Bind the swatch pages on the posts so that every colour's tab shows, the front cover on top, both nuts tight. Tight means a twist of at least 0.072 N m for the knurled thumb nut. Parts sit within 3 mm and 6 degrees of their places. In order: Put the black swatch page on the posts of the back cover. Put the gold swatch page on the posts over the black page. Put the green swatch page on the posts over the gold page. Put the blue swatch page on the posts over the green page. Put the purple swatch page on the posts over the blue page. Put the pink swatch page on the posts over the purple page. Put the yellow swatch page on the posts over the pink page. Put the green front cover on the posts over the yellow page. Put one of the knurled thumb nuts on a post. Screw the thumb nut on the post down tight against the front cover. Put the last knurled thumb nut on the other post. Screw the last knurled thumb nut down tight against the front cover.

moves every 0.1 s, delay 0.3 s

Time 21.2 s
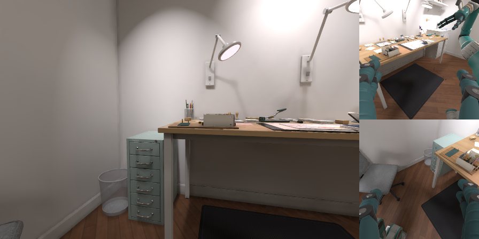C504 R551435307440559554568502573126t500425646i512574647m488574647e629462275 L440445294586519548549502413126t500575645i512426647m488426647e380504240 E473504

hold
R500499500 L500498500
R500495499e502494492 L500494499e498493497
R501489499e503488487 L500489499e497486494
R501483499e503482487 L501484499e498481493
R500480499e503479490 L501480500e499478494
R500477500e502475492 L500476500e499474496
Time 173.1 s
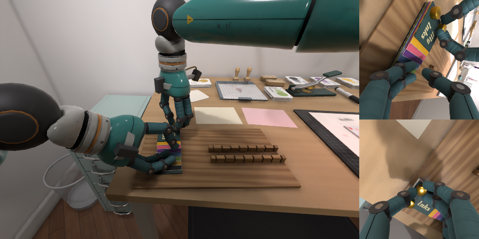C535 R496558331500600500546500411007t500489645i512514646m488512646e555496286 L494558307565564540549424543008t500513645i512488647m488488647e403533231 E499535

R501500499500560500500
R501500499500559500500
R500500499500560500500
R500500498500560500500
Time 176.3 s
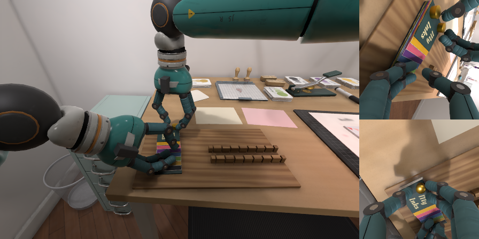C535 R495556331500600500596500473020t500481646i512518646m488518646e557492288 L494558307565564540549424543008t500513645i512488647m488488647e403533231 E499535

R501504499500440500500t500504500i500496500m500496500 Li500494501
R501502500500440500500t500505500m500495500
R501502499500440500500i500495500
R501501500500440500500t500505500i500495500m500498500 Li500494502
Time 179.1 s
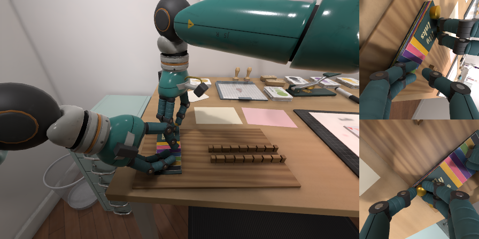C535 R497558331500600500431500427007t500488645i512513646m488512646e554501283 L494558306565565540549424543008t500513645i512488647m488488647e403533231 E499535

R499500499500555500500t500499500i500501500m500501500 Li500495501
R499500499500535500500t500498500i500502500m500502500
Rt500497500i500504500m500503500 Li500496501
R500500500500502500500t500496500i500505500m500504500
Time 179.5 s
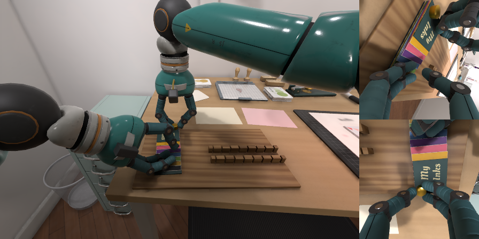C535 R497558330500600500400500508008t500488646i512513646m488513646e552506280 L494558306565565540549424543009t500513645i512487647m488488647e403533231 E499535

Rt500495500i500506501m500505500
Ri500507501m500503500
R500500501500496500500i500507501m500501500
R500499501500475500500i500508501
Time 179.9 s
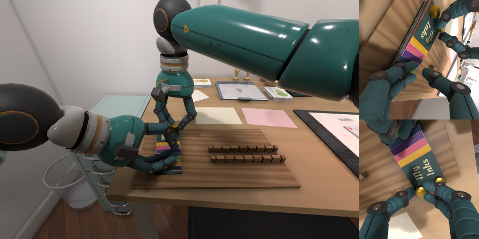C535 R497558330500600500408500538014t500484646i512515646m488516647e551508279 L494558307565565540549424543008t500513645i512488647m488488647e403533231 E499535

R499498502500453500500
R500498502500442500500i500506501
R500498502500440500500i500500501e505490507
R500499502500440500500i500496500
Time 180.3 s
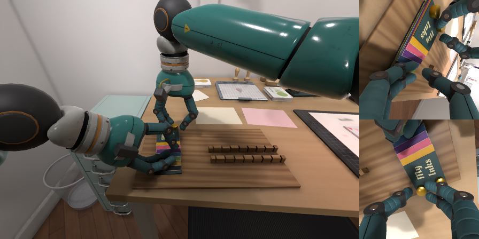C535 R497558330500600500403500524021t500481646i512519646m488519647e552507280 L494558307565565540549424543008t500513645i512488647m488488647e403533231 E499535

R499499501500440499500
R499501501500440500500
R499503501499440500500
R499503501499440500500e501493504
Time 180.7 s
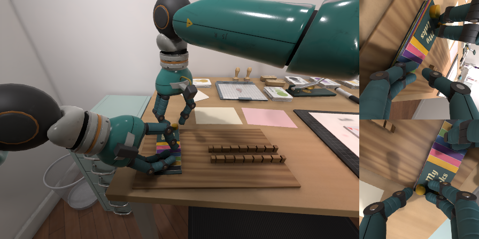C535 R496557331500600500419500441023t500480646i512522647m488518646e554502283 L494558306565565540549424543008t500513645i512488647m488488647e403533231 E499535

R498501501500440500500
R498500499500440500500
R498497499500440500500
R499497499500440500500
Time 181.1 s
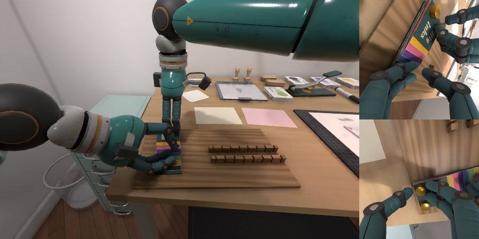C535 R496557331500600500496500400021t500480646i512519647m488518647e555497285 L494558307565565540549424543008t500513645i512488647m488488647e403533231 E499535

R500496500500441500500i500499500
R500498499499441500500e502494502
R500499499499440500500
R500502498499440500500
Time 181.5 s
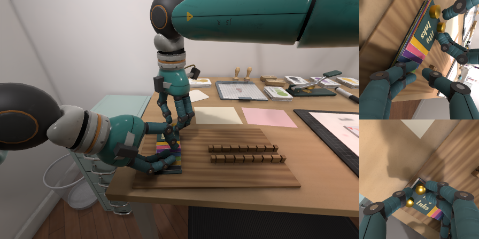C535 R495556331500600501582500443021t500480646i512519647m488518647e556492288 L494558307565565540549424543008t500513645i512488647m488488647e403533231 E499535

R500503498500440500500 Li500495501
R500504498500440500500t500499500
R500504499500440500500t500504500i500495500m500496500
R501503500499440500500t500505500m500495500 Li500494502
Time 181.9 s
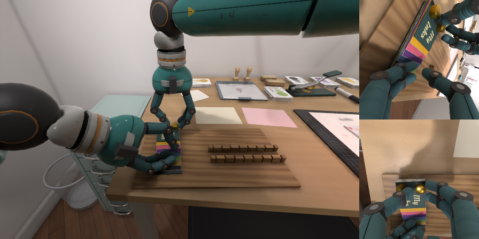C535 R495556330500600500596500529020t500482645i512518647m488518647e557489289 L494558307565565540549424543008t500513645i512488647m488488647e403533231 E499535

R502502500499440500500t500505500i500494500m500495500e502498501
R502501500500440500500t500505500i500499500m500495500
R501501499500449500500t500505500m500495500
R500500500499490500500t500501500i500498499m500499500
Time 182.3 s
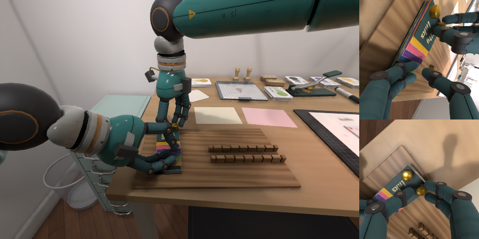C535 R496557330500600500537500593014t500484646i512515647m488515647e558487290 L494558307565565540549424543008t500513645i512488647m488488647e403533231 E499535

R499500500499534501500t500504498i500493498m500497499
R498500500500555500500t500507496i500490496m500495497
R498500501501559500500i500491497m500494497
R498500501500560500500t500508496m500493497
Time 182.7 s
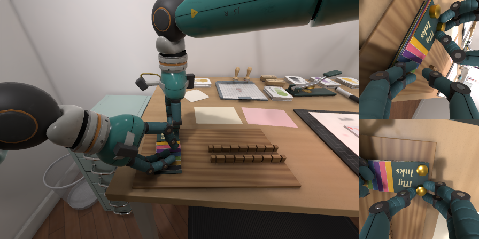C534 R493560330500600500491500600010t500487646i512516647m488513647e555488290 L491560306565565540549424543008t500513645i512488647m488488647e400535231 E499535

R499499501500560500500t500509496i500492497m500493497e497509496
R500500501500560500500i500491497
R500500502500560500500m500493497
R500500502500561499500 Li500495501
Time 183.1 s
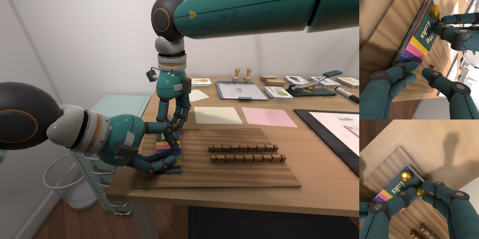C534 R492560330500600500569500572008t500488645i512513646m488512646e554491289 L491560306565565540549424543008t500513645i512488647m488488647e400535231 E499535

R500499502500560499500i500492497
R500500502501560500500
R500500501501560500500
R501500501500560500500e498510496
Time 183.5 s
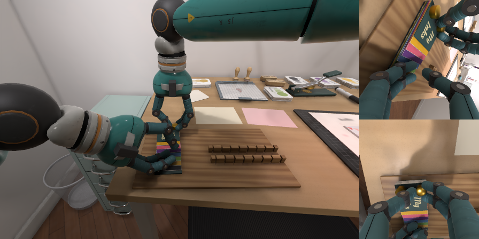C535 R495558331500600500600500491007t500488645i512512646m488512646e556492288 L494558307565564540549424543008t500513645i512488647m488488647e403533231 E499535

R501500501500560500500
R501500501500560500500t500508497i500493498m500494498
R501499500500560500500t500506497i500495498m500496498
R501499500500560500500t500507497i500494498m500495498
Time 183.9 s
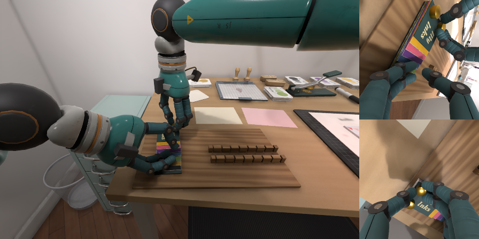C535 R495558331500600500555500417007t500488645i512512646m488512646e556495286 L494558307565565540549424543008t500513645i512488647m488488647e403533231 E499535

R501500499500560500500t500509496i500493497m500494498e497511494
R501500499500560500500t500510496i500492497m500493498
R501500499500560500500
R501500499500559500500
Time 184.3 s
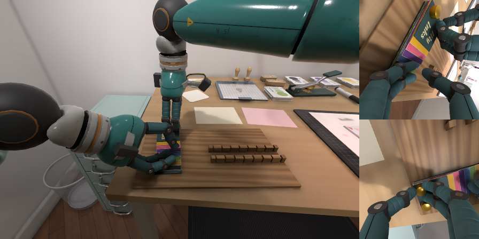C535 R496558331500600500470500405008t500487645i512513647m488512646e555498285 L494558307565565540549424543008t500513645i512488647m488488647e403533231 E499535

R501499499500559499500t500507497i500494498m500495498
R500499498500560499500t500502499i500498499m500498499e492512492
R499500499501556500500t500499500i500501500m500501500
R500501499501536500500t500498500i500502500m500502500
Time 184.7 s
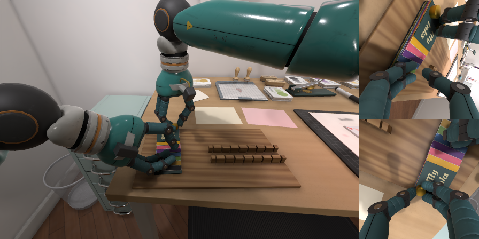C535 R497558331500600500407500464007t500487645i512512646m488512646e554503282 L494558307565565540549424543008t500513645i512488647m488488647e403533231 E499535

R500499500500513500500t500497500i500504500m500503500
Rt500496500i500505500m500504500
Ri500505500
R500501500
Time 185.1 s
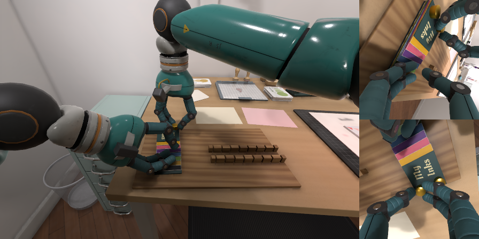C535 R497558330500600500407500537011t500485645i512513646m488513647e551507279 L494558307565565540549424543008t500513645i512488647m488488647e403533231 E499535

R500501500500496500500i500505501
R500500500500477500500i500505501
R499499501500457500500i500505501
R500498502500447500500
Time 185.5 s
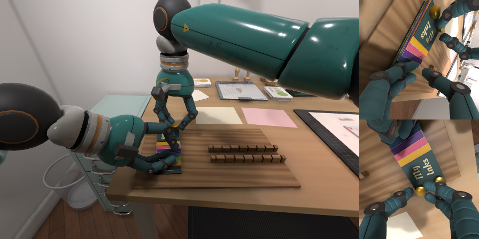C535 R497557330500600500408500538017t500482645i512516646m488517647e551507279 L494558307565564540549424543008t500513645i512488647m488488647e403533231 E499535

R500497502500444500500i500501500 Li500494501
R500498501500444500500t500499500i500499500m500501500
R499499501500445500500i500498500
R499502501500445500500e501493504
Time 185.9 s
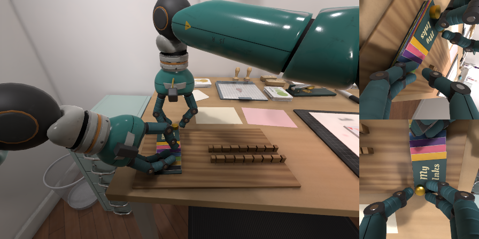C535 R497557331500600500403500475020t500482645i512520647m488517647e554503282 L494558307565564540549424543008t500513645i512488647m488488647e403533231 E499535

R499503501499445500500
R499502500499444500500
R499501501500444500500
R498500500500445500500 Li500494502
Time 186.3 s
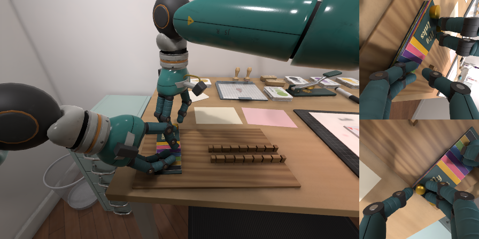C535 R496557331500600501443500418021t500481645i512519647m488518647e555500284 L494558307565564540549424543008t500513645i512488646m488488647e403533231 E499535

R498500500500445500500
R499500500500445500500
R500501499500445500500t500504500i500496500m500495500e502496502
R499500499500445500500t500505500i500495500
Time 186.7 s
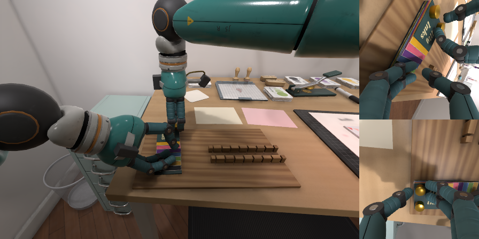C535 R496558331500600500522500403020t500481645i512518647m488518647e555496286 L494558307565564540549424543008t500513645i512488646m488488647e403533231 E499535

R499501499500445500500i500495500m500495500
R499501499500445500500t500505500i500495500m500494500
R500501499499452500500t500505500i500495500m500494500
R500500500499490500500t500501499i500497499m500498499
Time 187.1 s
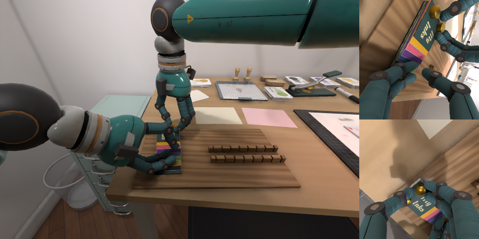C535 R495558331500600500587500450015t500483645i512516647m488515647e556493287 L494558307565564540549424543008t500513645i512488647m488488647e403533231 E499535

R500500501500531500500t500507497i500493497m500495497 Li500495502
R500500501501550500500t500510495i500491496m500493496e499510497
R500500501500554500500t500511495
R500500501500554500500t500512495i500491496m500492497
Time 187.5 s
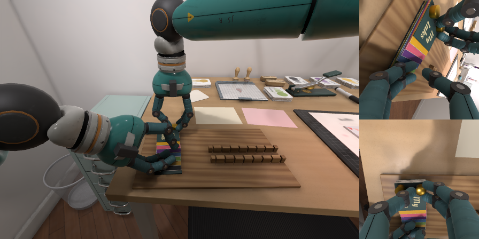C535 R495558331500600500600500503009t500486646i512514647m488512647e556491288 L494558307565564540549424543008t500513645i512488647m488488647e403533231 E499535

R501500501500555500500t500512495m500492497
R501500501501555500500t500513494i500489495m500491496
R501499501501555500500i500490496
R501499500500555500500 Li500495501
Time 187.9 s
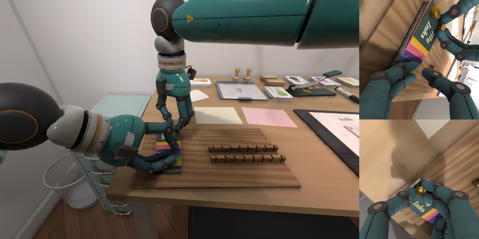C535 R495558331500600500573500432007t500487645i512513646m488511646e556494287 L494558307565565540549424543008t500513645i512488647m488488647e403533231 E499535

R502500500500554500500m500492497
R501500500500554500500e497511494
R501500499500554500500
R501500499500554500500
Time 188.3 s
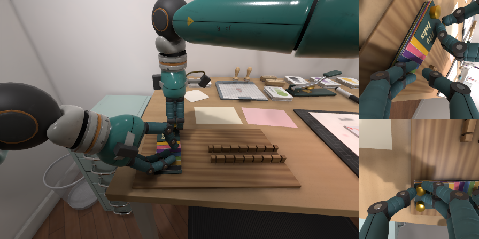C535 R496558331500600500500500400007t500487645i512512646m488510646e555497285 L494558307565565540549424543008t500513645i512488647m488488647e403533231 E499535

R500500499500555500500
R500500499500555500500
R500500498500555500500t500510496i500492497m500494498
R500500498501554500500t500503499i500497499m500498499 Li500494501
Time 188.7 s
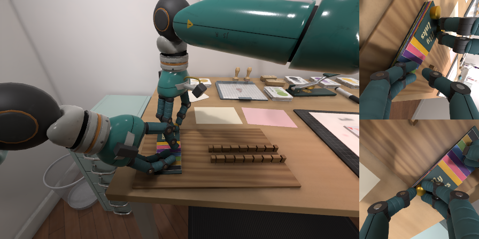C535 R497558331500600500428500431007t500487645i512512646m488510646e554501283 L494558307565565540549424543008t500513645i512488647m488488647e403533231 E499535

R499499498500550500500t500499500i500501500m500501500
R500500499500532500500t500498500i500502500m500502500e494507494
R500500500t500497500i500504500m500502500 Li500494501
R500500500500502500500t500497499i500505500m500503499
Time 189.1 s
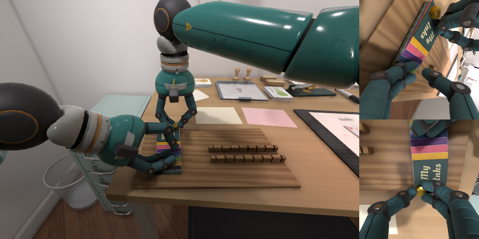C535 R497558331500600500400500506008t500487645i512512646m488511646e553505281 L494558307565565540549424543008t500513645i512488647m488488647e403533231 E499535

hold
hold
R500499501500478500500i500504501
R501498501500455500500i500504501 Li500494502
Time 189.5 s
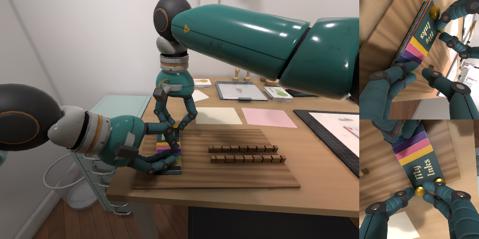C535 R497558330500600500406500534014t500483645i512514646m488514646e551507279 L494558307565564541549424543008t500513645i512488646m488488647e403533231 E499535

R501497502500447500500m500501500
R500497502500447500500t500499501i500501500m500502501
R499499501500447500500
R499500501500446500500t500499501
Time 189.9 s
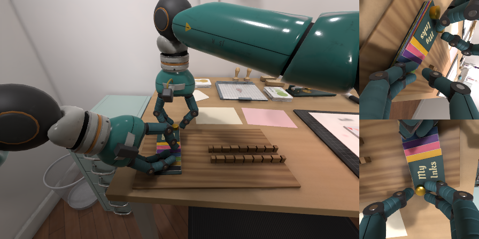C535 R497557330500600500400500492018t500482644i512518646m488516646e554504282 L494558307565564540549424543008t500513645i512488646m488488647e403533231 E499535

R499501501500446500500e502493504
R499502501500447500500t500499500m500501500
R499503501500447500500
R499501501500447500500
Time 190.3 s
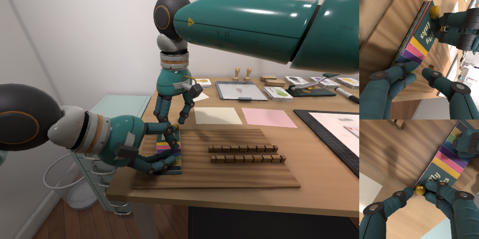C535 R497557331500600500429500430020t500481645i512519646m488518646e555500284 L494558307565564540549424543008t500513645i512488646m488488647e403533231 E499535

R499501500500447500500
R499501499500447500500t500504500i500496500m500496500
R499500500500447500500m500495500
R499501500500450500500t500505500i500496500e499496502
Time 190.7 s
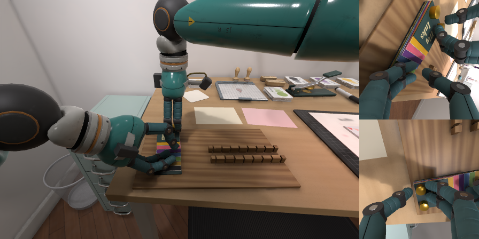C535 R496557331500600500510500401021t500480645i512519646m488518647e556496286 L494558307565564540549424543008t500513645i512488647m488488647e403533231 E499535

R499501499500469500500t500505500i500495500m500495500
R499501499500492500500t500505500m500495500 Li500495502
R500500501500520500500t500499500i500498500m500495500
R501500501500541500500t500503499i500498499m500498499
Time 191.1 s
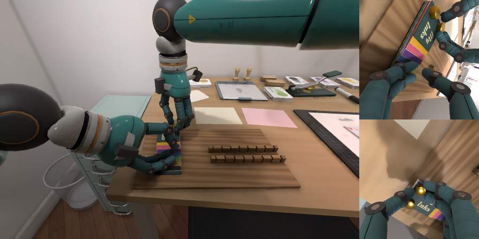C535 R496558331500600500570501429014t500484645i512515646m488515647e556494287 L494558307565564540549424543008t500513645i512488647m488488647e403533231 E499535

R501500501500551500500t500508496i500494497m500494497
R501500501500552500500t500515494i500490496m500490495
R501500500500552500500t500511496i500493498m500492497
R501500500500553500500
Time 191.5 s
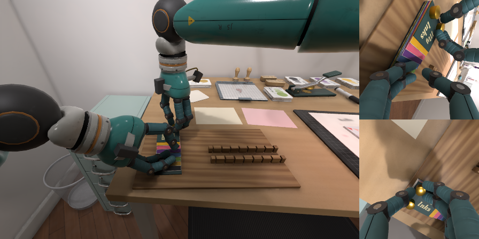C535 R496558331500600500554501416011t500485646i512513647m488512647e556495286 L494558307565564540549424543008t500513645i512488647m488488647e403533231 E499535

R501500500500553500500t500509496e497511496
R501500499500553500500i500493497
R501500499500552500500m500492497 Li500495501
R500500499500552500500t500511495i500493497m500491496
